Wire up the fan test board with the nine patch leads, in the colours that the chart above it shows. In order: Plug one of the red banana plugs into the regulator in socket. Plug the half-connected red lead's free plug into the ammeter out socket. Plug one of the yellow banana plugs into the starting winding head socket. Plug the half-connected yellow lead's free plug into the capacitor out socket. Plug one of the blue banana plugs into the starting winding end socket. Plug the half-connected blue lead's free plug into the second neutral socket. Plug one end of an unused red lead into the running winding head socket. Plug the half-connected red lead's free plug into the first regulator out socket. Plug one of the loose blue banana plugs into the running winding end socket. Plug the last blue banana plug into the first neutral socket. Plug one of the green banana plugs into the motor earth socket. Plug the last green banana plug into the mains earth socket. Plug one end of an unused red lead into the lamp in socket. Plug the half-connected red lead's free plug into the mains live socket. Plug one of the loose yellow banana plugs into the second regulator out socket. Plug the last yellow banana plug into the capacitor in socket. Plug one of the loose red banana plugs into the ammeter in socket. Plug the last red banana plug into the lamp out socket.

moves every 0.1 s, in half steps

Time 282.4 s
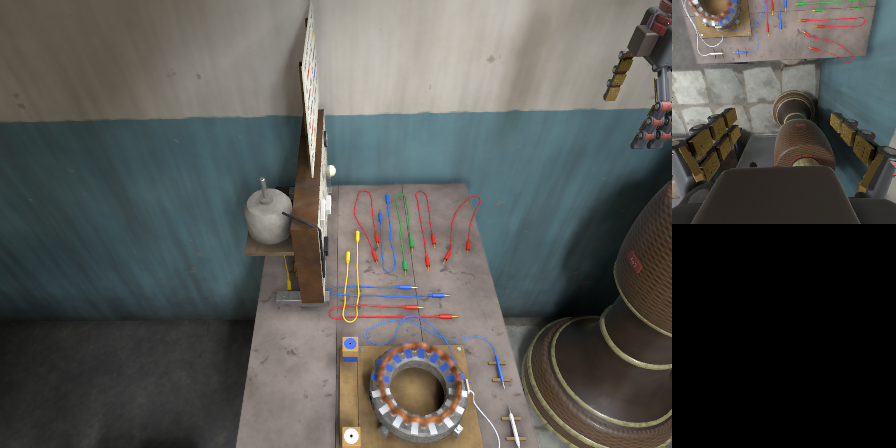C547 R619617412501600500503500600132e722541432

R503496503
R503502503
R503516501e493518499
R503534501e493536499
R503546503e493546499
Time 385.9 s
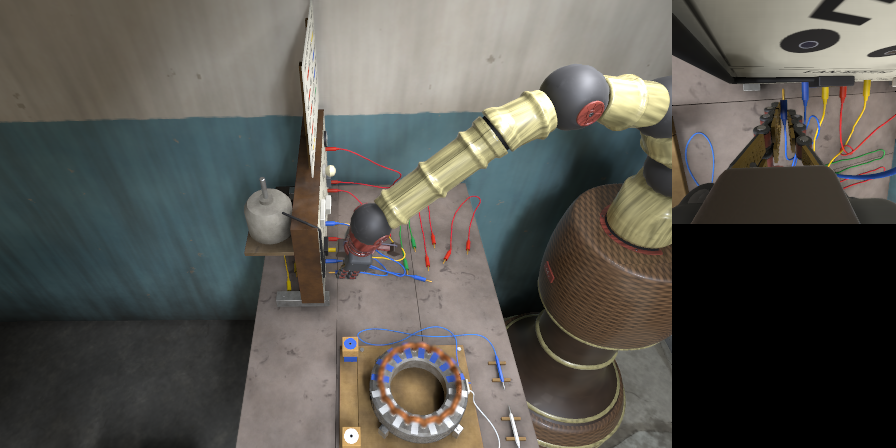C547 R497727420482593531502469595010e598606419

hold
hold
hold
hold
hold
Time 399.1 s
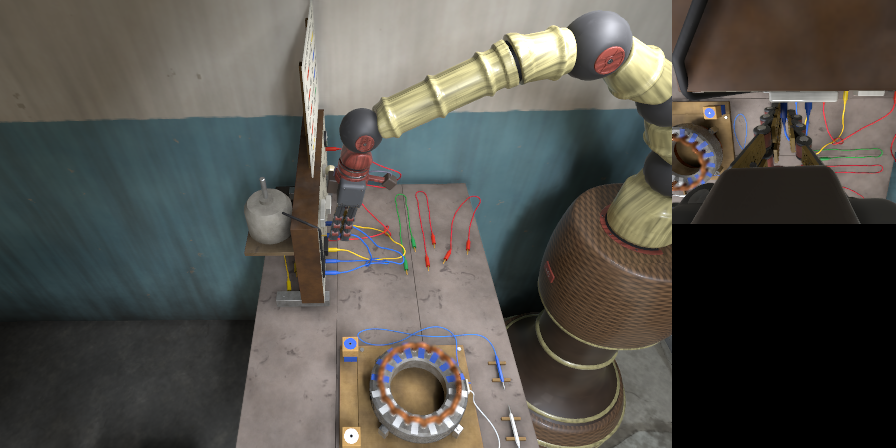C547 R494692423484599500499500600009e606590432

hold
hold
R494496502
R487494501
R481494501499500503500
R481492501500500506500
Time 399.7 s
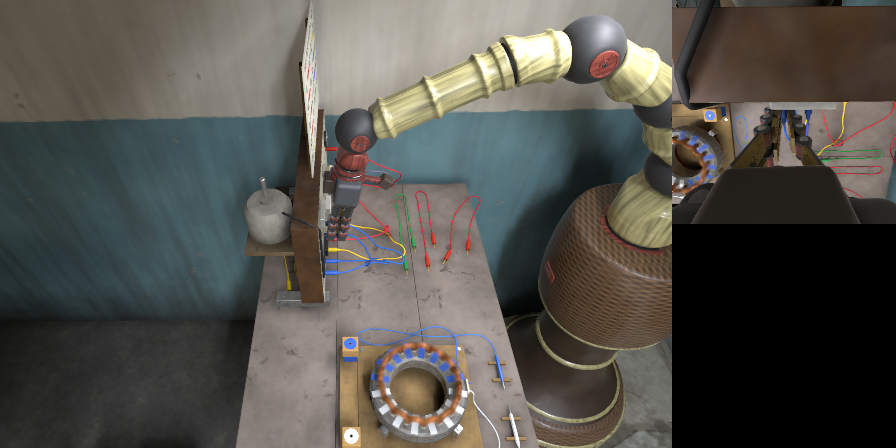C547 R492692423484599500499500600009e604592431

R481490501500500511500
R481488501500500515500
R485488500499498513500
hold
R485488500499500507500
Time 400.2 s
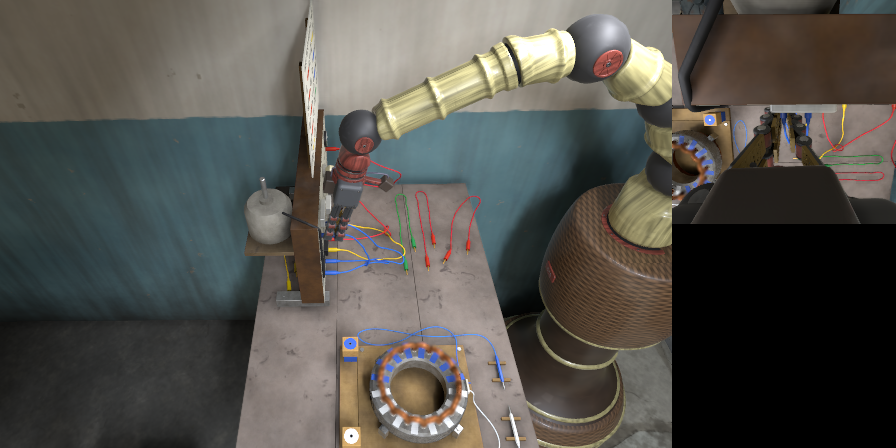C547 R491693423479598501499499600009e604592431

hold
R486488502499500507513
R492492501500500504500
R501496502500500500500
R503496501
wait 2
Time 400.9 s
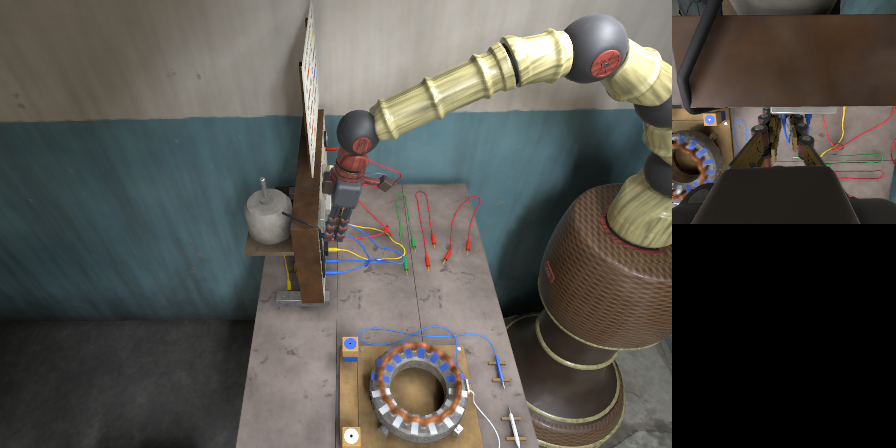C547 R491693423481598501499499600017e605591431

hold
hold
hold
R514480503501498502500
R528466506501492502500
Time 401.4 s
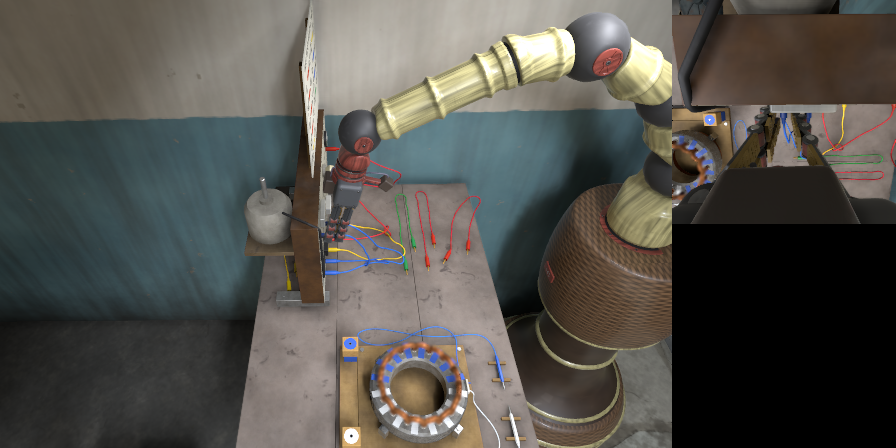C547 R491692423480598501499499600022e606590431

R554462528501468502500
R576474553502444504500
R584494578501428502500
R584514589501422497500
R580534597501420493500
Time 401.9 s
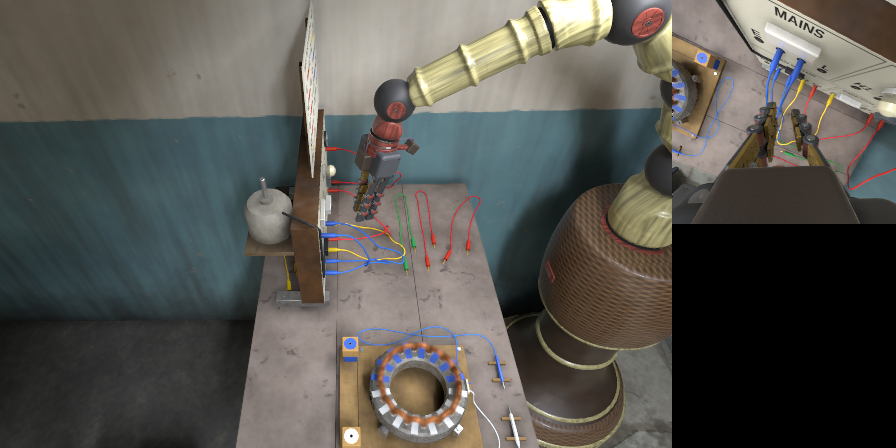C547 R508687435479597492457497590022e621578440

R580548595503422490500
R580568573503422490500
R579588546502420495500
R577606518501422497500
R569614500502426499500
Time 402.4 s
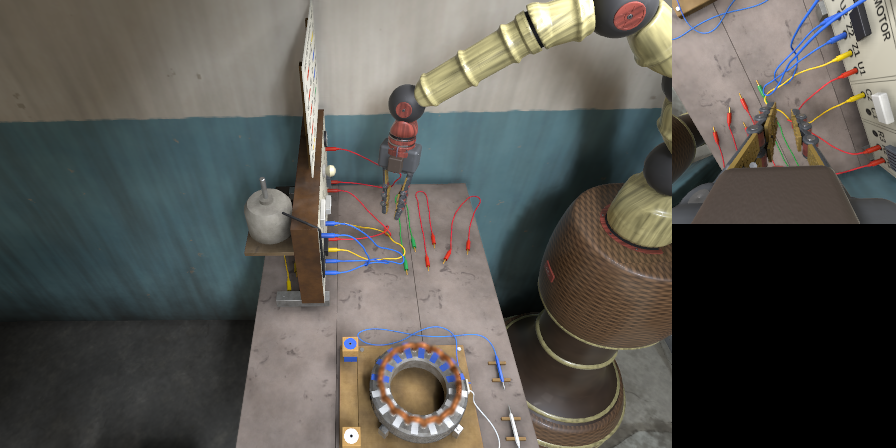C547 R530708453494598482405500532022e621582450

R551614492500444500500
R531608492501464502500
R517596493501482502500
R507580486
R502544469
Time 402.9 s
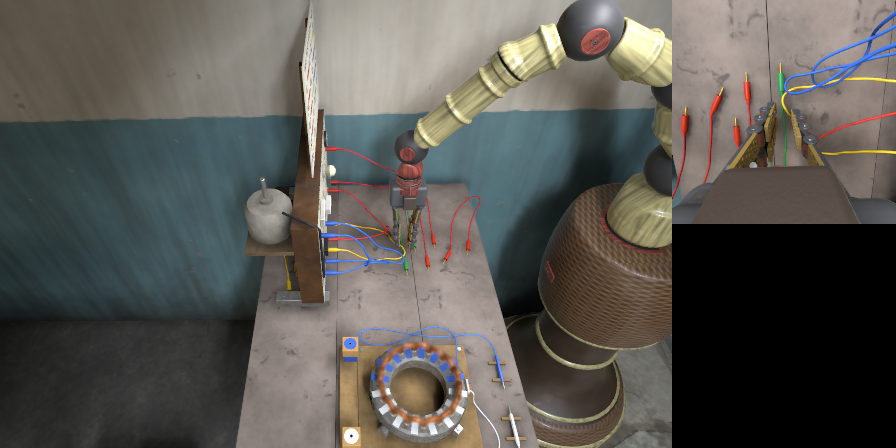C547 R538736450500598481400500502022e611593451

R502514452500500500500
R501496454
R502496469
R500496485
hold
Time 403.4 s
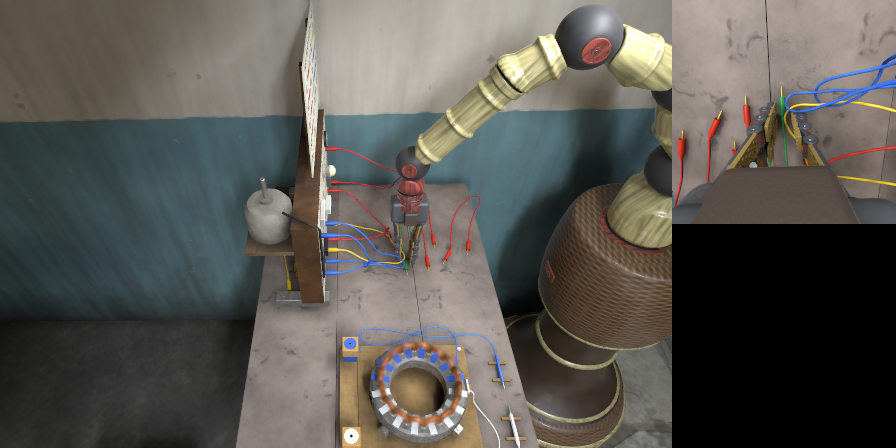C547 R538739441500598481400500502022e610594446

hold
hold
R503478503
R506460504
R524450501
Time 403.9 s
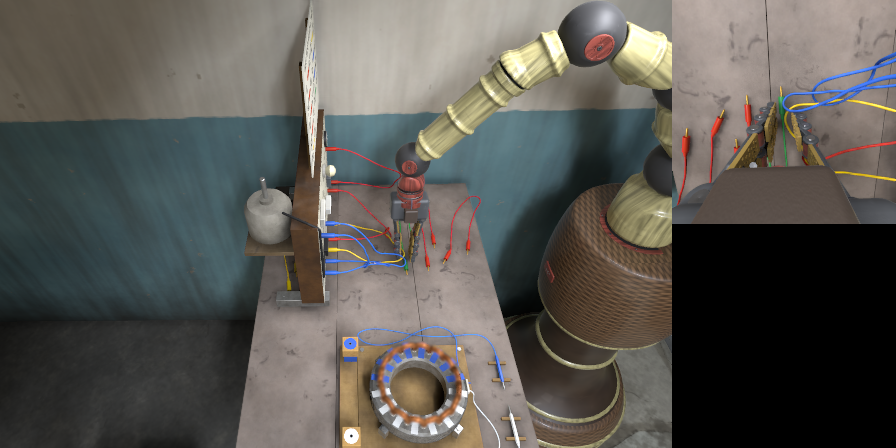C547 R538735441500598481400500502022e612591446

R543460495500498500500
R539500495
R522540495
R496550500
R475532502
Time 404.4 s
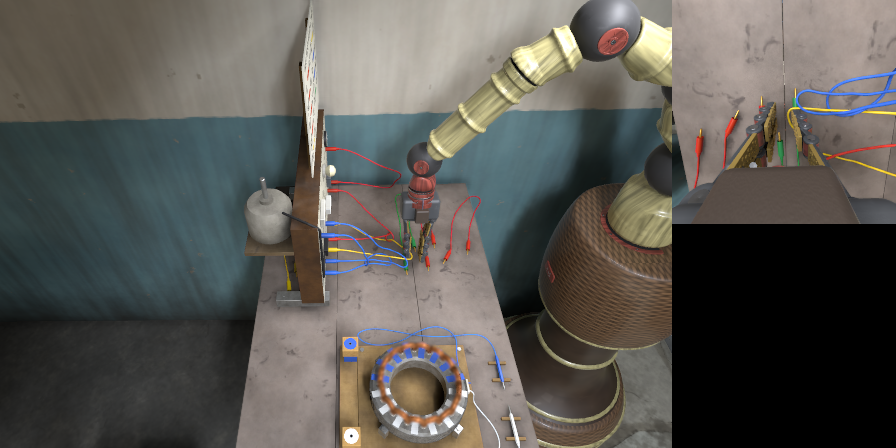C547 R544735440499598481400500501023e614590446

R472512501
R478500500
R490496502
hold
R501498502
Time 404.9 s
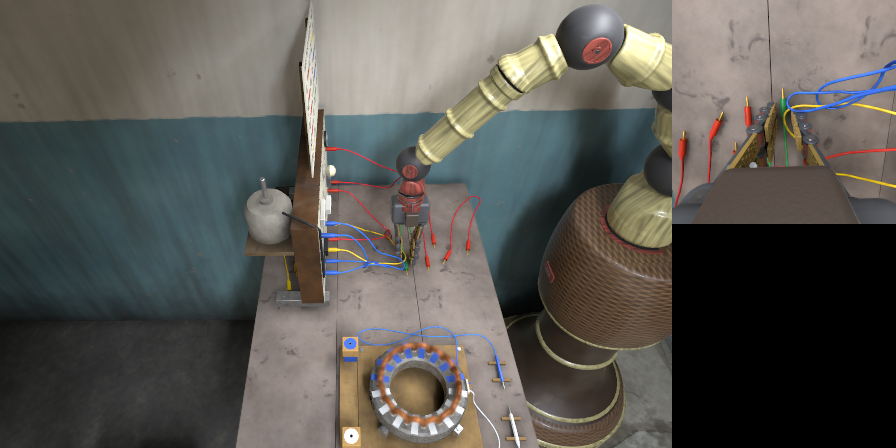C547 R538738441500598481400500501022e611593446

hold
hold
hold
R499492507
R495482515
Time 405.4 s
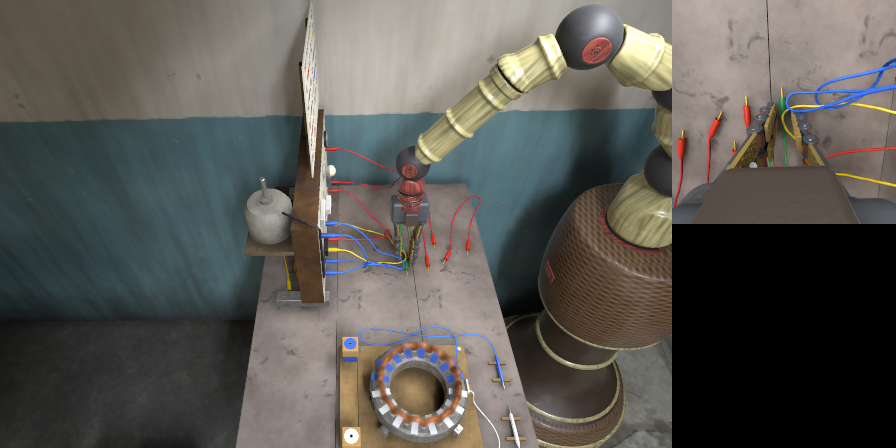C547 R538738441500598481400500501022e611594446

R496452517
R500424517
R503424512
R506448509
R502474504
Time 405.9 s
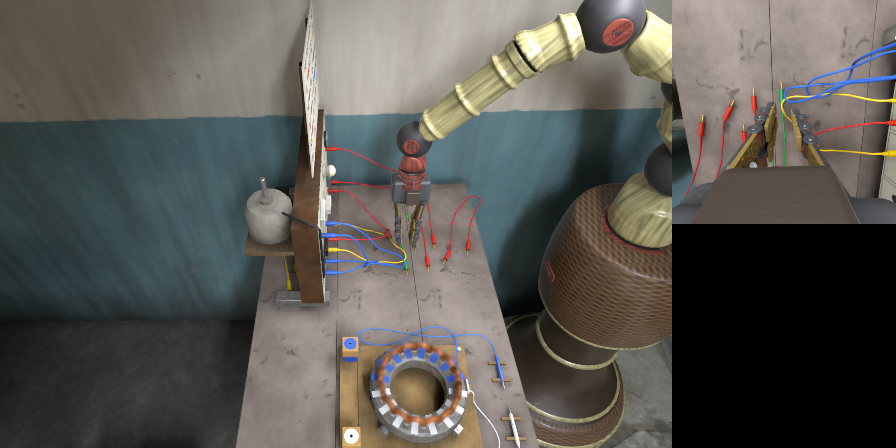C547 R538723445500598481400500501022e617586447

hold
hold
hold
R505498485
R506498467
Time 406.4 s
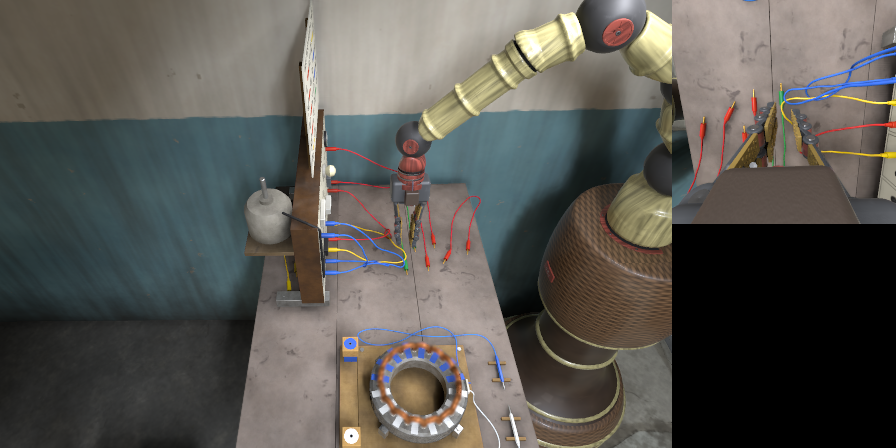C547 R538723442500598481400500501022e617586447

R507500443
R507504428
R507518428
R506532441
R504548468
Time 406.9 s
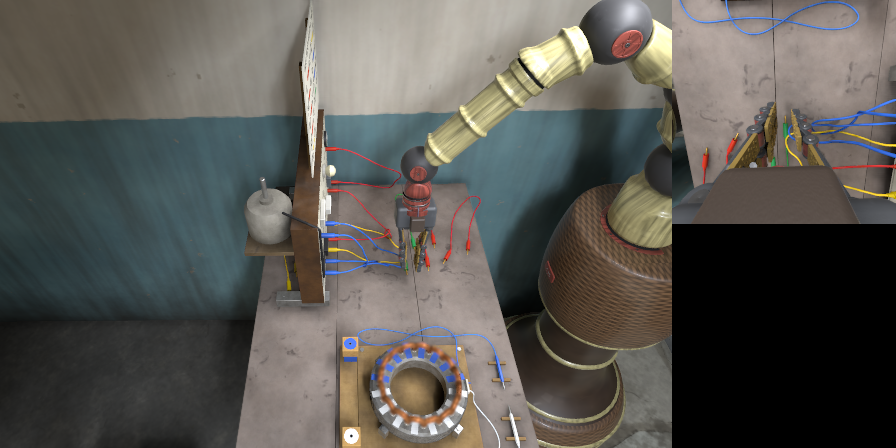C547 R539729426500598482400500501022e616587439

R501554493
R503556507
R501550513
R502530525
R502508538
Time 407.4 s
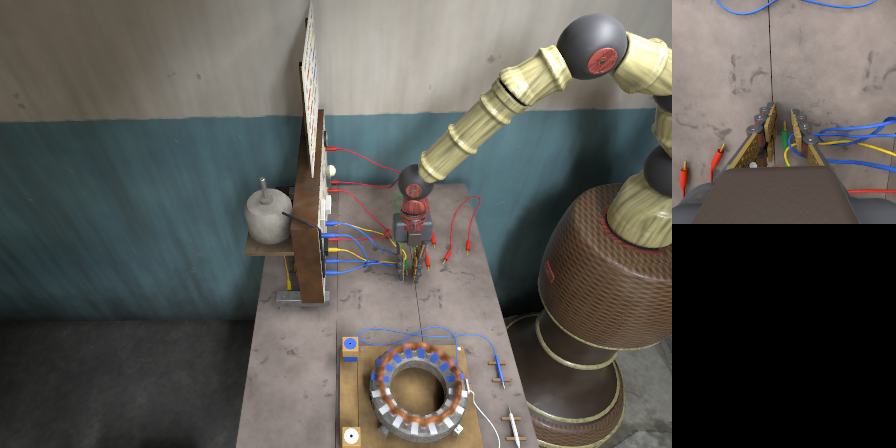C547 R538741429500598481400500501022e610595440

R502500547
R501500545
R500502541
R499504535
R501506528
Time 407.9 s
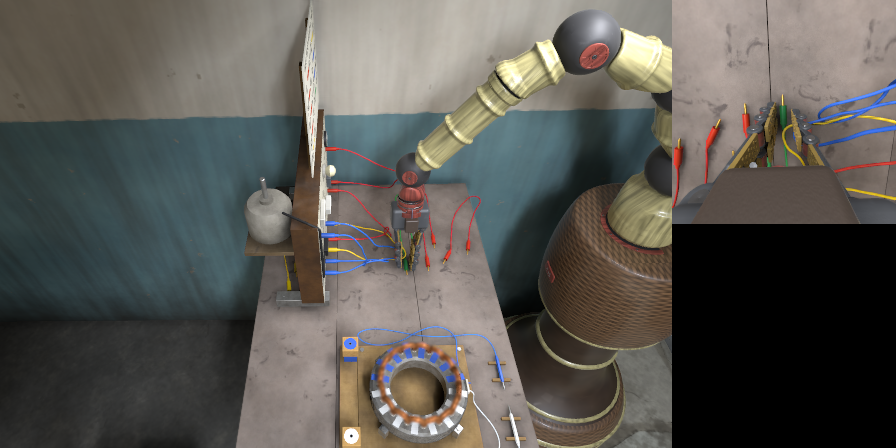C547 R538741439500598481400500501022e609595445

R501506519
R503508512
hold
hold
R504504505501500502478
R504502505
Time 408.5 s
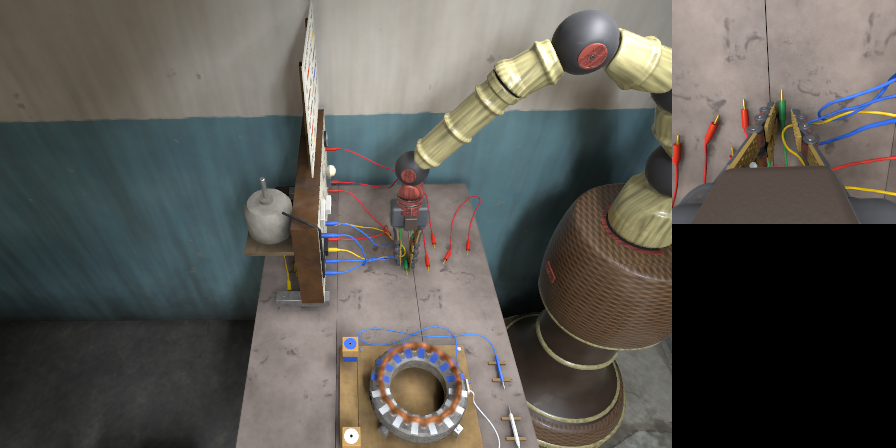C547 R538741440500598481400501501022e609596446

hold
hold
hold
hold
hold
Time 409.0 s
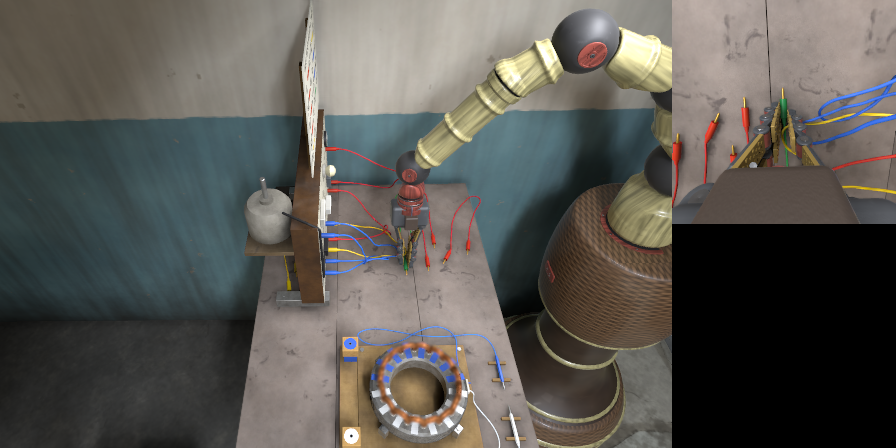C547 R538742441500598481400500501010e609595446

hold
R507494491
R511484480
R519460468
R525434460500502500500
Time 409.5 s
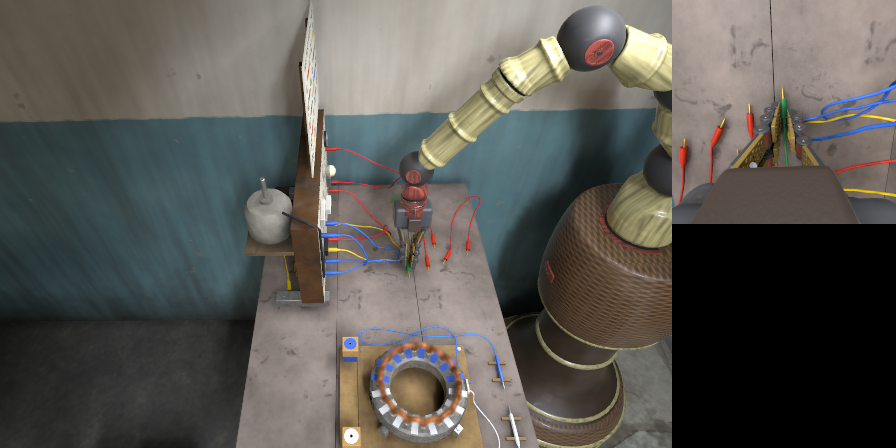C547 R540738437500598481400500501009e612592444

R524422443500518504500
R520428423500534506500
R521448403501550508500
R522468390502560510500
R525482401501562508500
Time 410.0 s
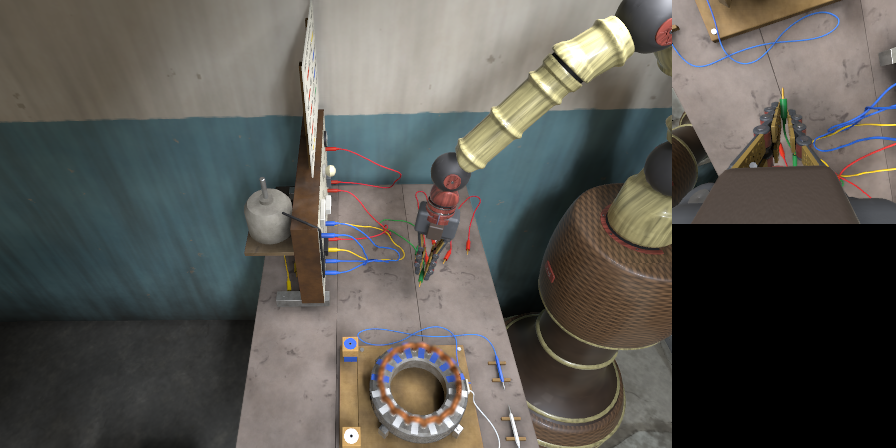C547 R546723415487598486407492535009e628580432

R527486422502556506500
R525490440502554504500
R495496455504556505500
R456502466505558507500
R424506473507560506500
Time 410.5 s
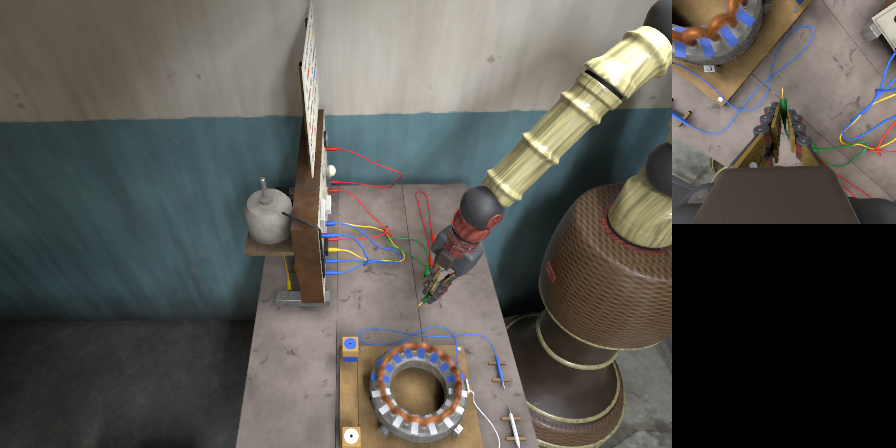C547 R546722399478598501437485576009e630579421

R398508479510562509500
R378508483511564511500
R373508485513564510500
R379506495512558508500
R395506517511546506500
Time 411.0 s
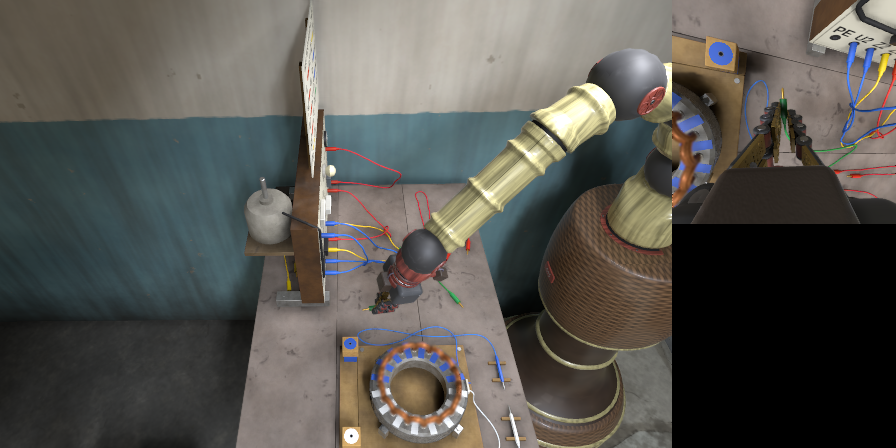C547 R514726394480595525488473595009e609598409

R414504539507532506500
R442500558504516505500
R467496567
R484496561499500503500
R489496548
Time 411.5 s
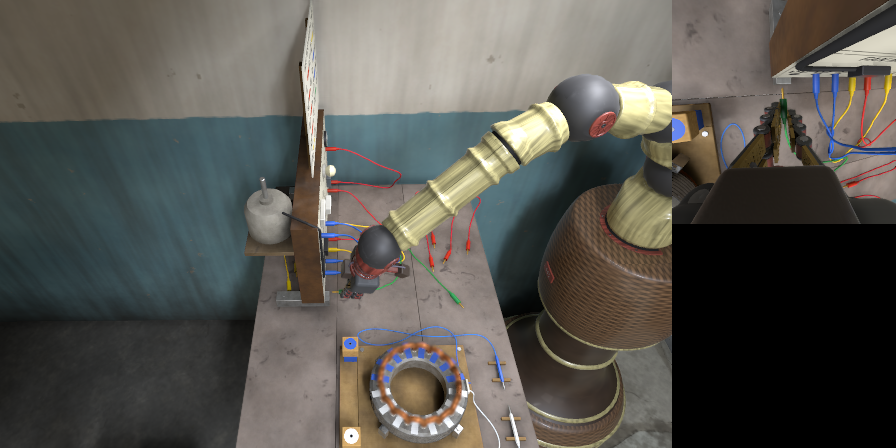C547 R500727406482593531503469595009e599607412

R492496527
R491498510
hold
R501496502
hold
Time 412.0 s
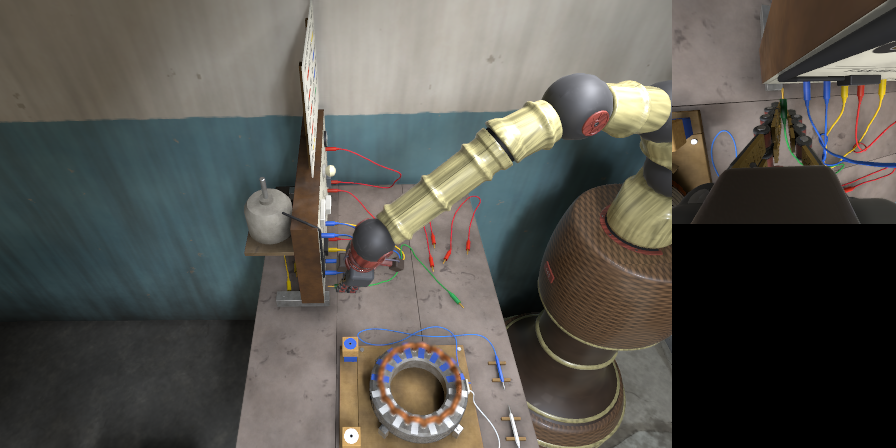C547 R497727410481593531503469595009e598608414

hold
hold
R499494503502502499500
R497494503501502497500
R493494503
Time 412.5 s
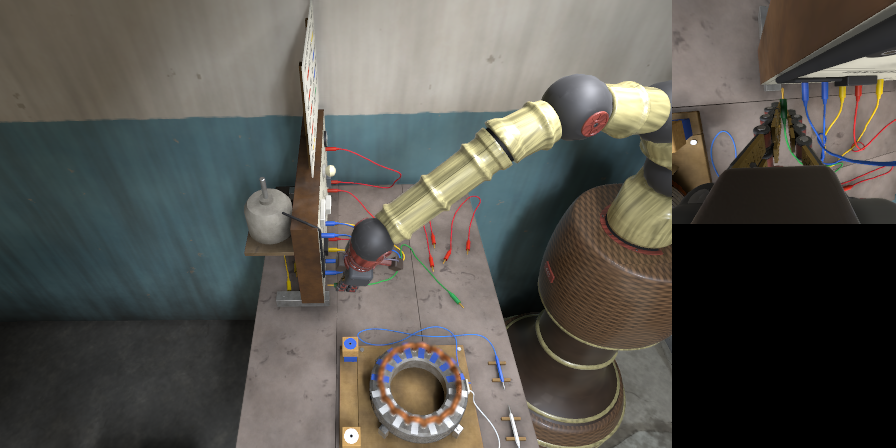C547 R497727411482593532504468595009e597608414

R491496504
R488496503
R488496503
hold
R499496503
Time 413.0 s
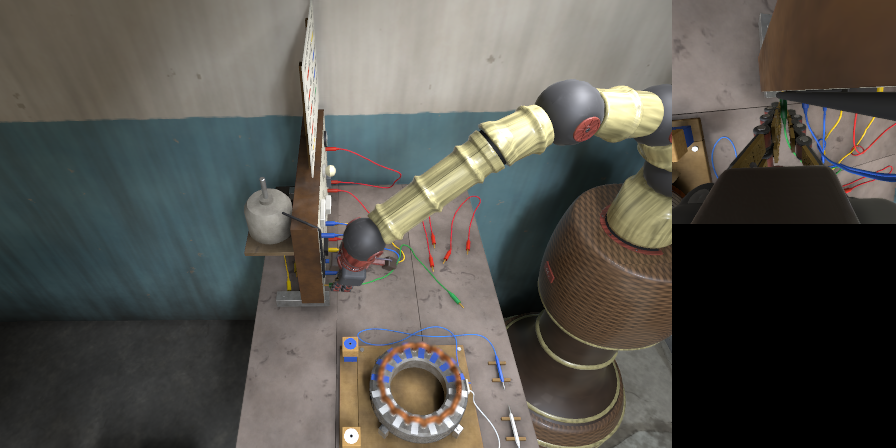C547 R494727411483593531503469595009e595610414

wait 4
R501494502
hold
hold
R494494502
R488494503
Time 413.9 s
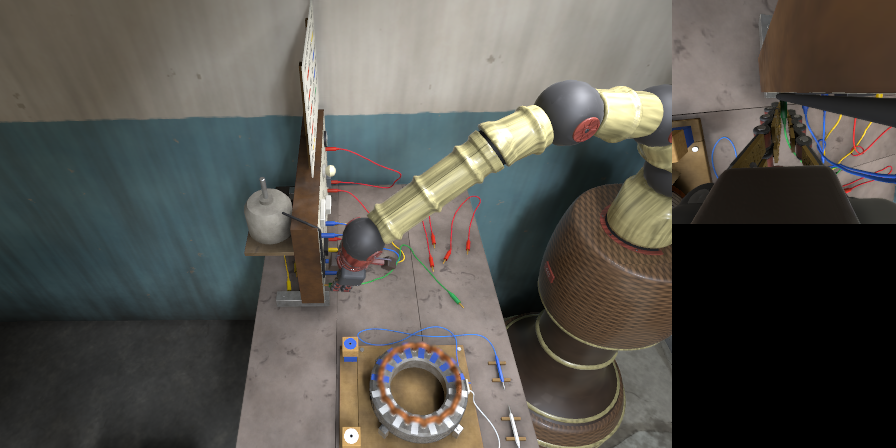C547 R493727411483593531503469595009e595611414

R484492502500500504500
R484492502
R481490501500500506500
R481490501
R483488500
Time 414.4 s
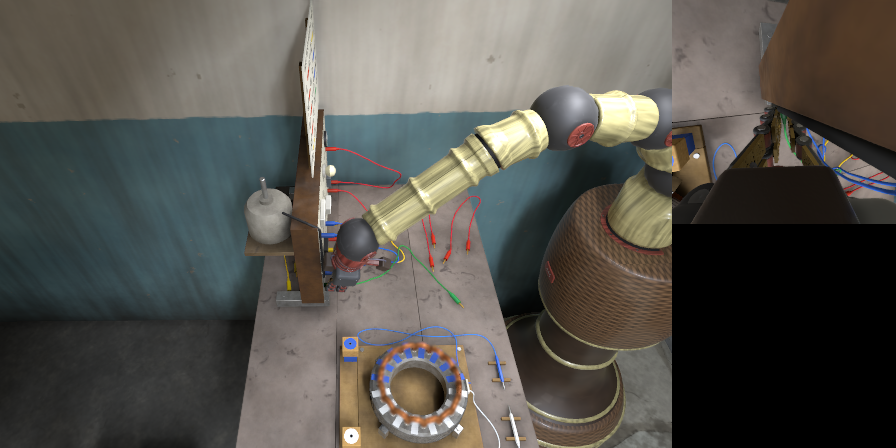C547 R491727411483593532504468595009e593613414

hold
hold
R492492501500500504513
R501494502501500502500
R503494501
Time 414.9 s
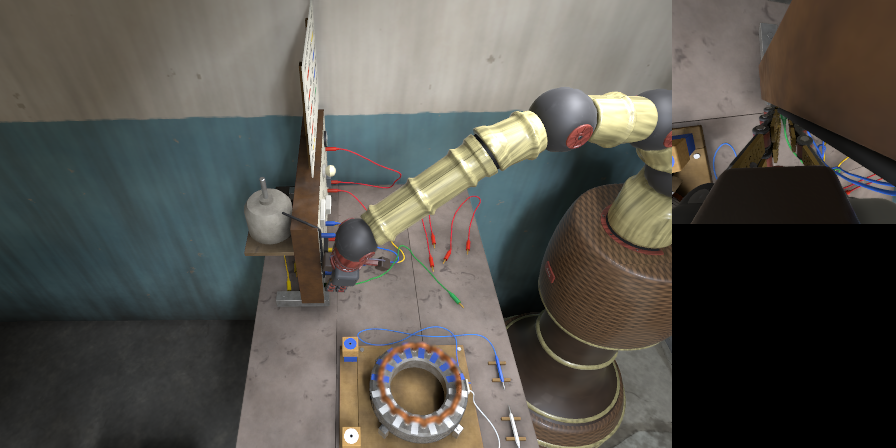C547 R490727411483593532504468595013e593614414

hold
hold
hold
hold
hold
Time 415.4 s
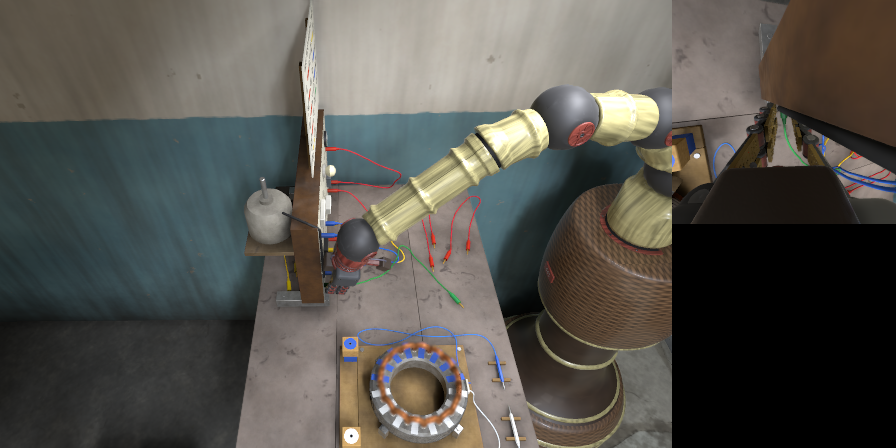C547 R491726411482593532504468595023e594613414

hold
hold
R503496503
R503496503
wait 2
R503498503
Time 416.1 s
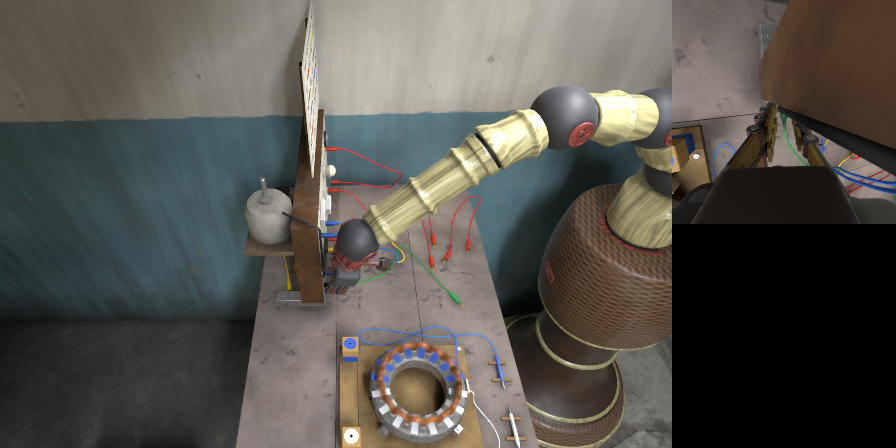C547 R491727411482593532504468595023e594613414

hold
hold
hold
R514480497
R526464489499494498500
R549450482498472496500
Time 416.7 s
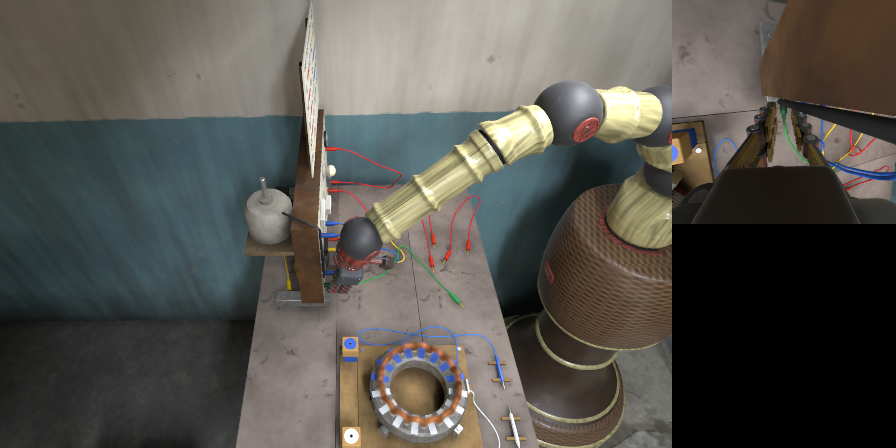C547 R493724410482593532502468595023e596609413

R571452478499450492500
R580456478498436490500
R577468482500428489500
R576478484500426489500
R580484485500426489500
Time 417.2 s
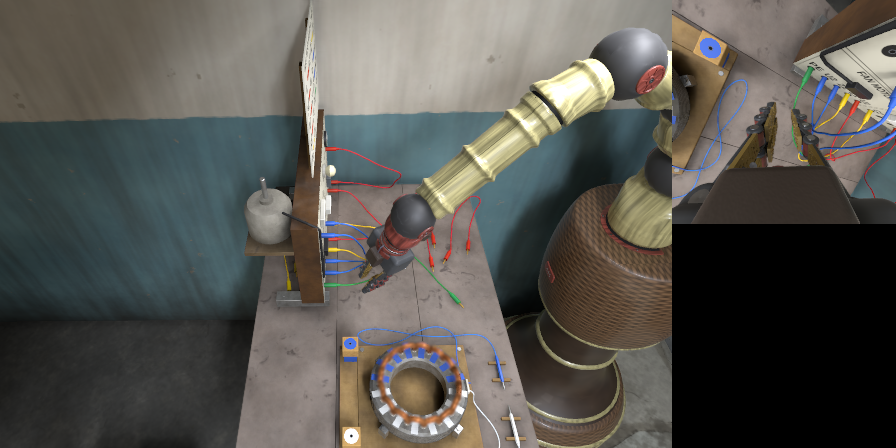C547 R512714404475595518447470580023e614589417

R594488488495426489500
R611498492491426489500
R614508499485432489500
R609518503482440488500
R600524511485442484500
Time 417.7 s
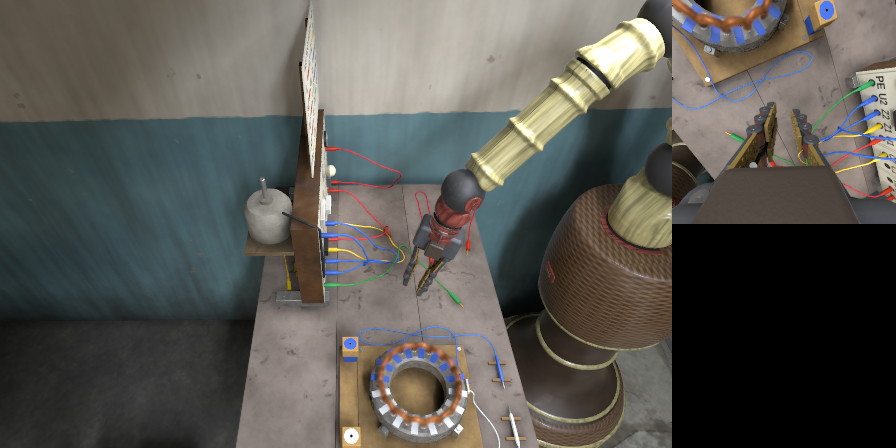C547 R540715402478597493408482534023e631577425

R588524520489438483500
R579524530492432481500
R570526539496428484500
R560534540498428486500
R550556538502436488500
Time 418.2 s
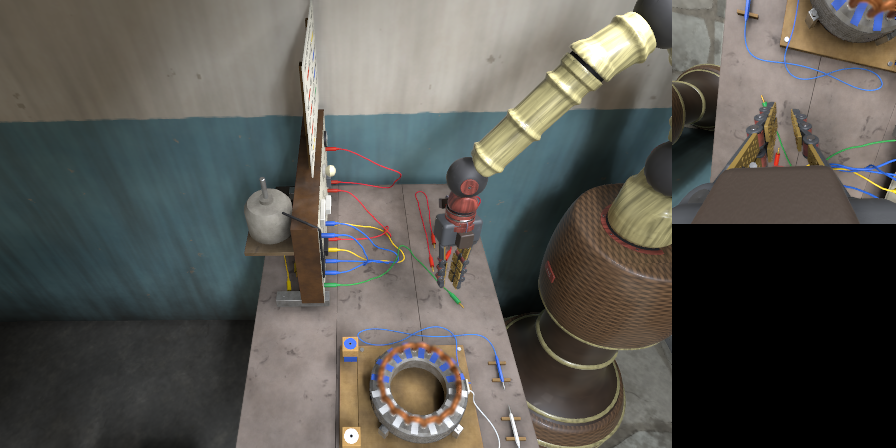C547 R558722408498598481402494480023e631578432

R536570531503450492500
R521562515502474495500
R507538506
R503516503
hold
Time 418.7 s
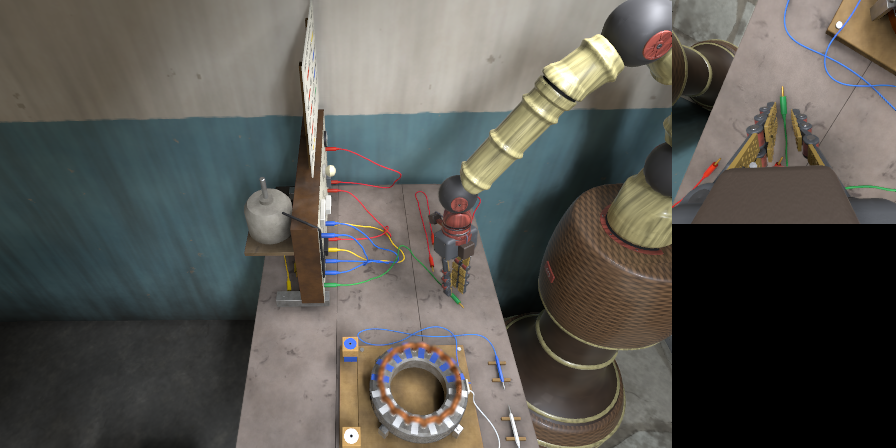C547 R565737413509598483412500452023e623585432

hold
hold
hold
R500496500
R500496500
